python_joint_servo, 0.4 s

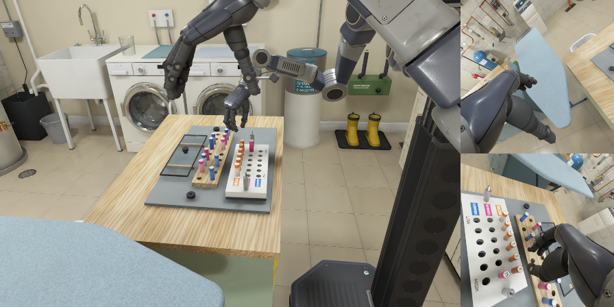R joints 62 30 -69 101 49 -78 -32, 462 -174 151, 0 0 -100, 68 74 0, 21, tips 15 28 125, 24 64 125, 6 65 125, -10 40 62, -21 39 56. L joints 81 90 -49 106 86 -96 23, 419 361 472, 0 0 -100, -100 0 0, 96, tips 15 12 123, 21 -106 124, 4 -106 125, -13 -107 122, -28 -104 102. Torso joints 684. Base. Camera 321 816 627, 15 -85 -50, -99 -15 -5
right.servo_j([1.085, 0.522, -1.197, 1.754, 0.858, -1.367, -0.555])
right.gripper.move(0.021)
right.move_thumb(0.015, 0.028, 0.125)
right.move_index(0.024, 0.064, 0.125)
right.move_middle(0.006, 0.065, 0.125)
right.move_ring(-0.010, 0.040, 0.062)
right.move_little(-0.021, 0.039, 0.056)
left.servo_j([1.419, 1.574, -0.847, 1.849, 1.509, -1.676, 0.395])
left.gripper.move(0.096)
left.move_thumb(0.015, 0.012, 0.123)
left.move_index(0.021, -0.106, 0.124)
left.move_middle(0.004, -0.106, 0.125)
left.move_ring(-0.013, -0.107, 0.122)
left.move_little(-0.028, -0.104, 0.102)
torso.move(0.684)
base.move(0.000, 0.000, 0.000)

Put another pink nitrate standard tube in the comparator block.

right.servo_j([0.733, 0.731, -1.082, 1.449, 0.873, -1.184, -0.372])
right.move_ring(-0.010, 0.040, 0.065)
right.move_little(-0.021, 0.039, 0.059)
left.servo_j([1.422, 1.574, -0.845, 1.851, 1.511, -1.677, 0.395])
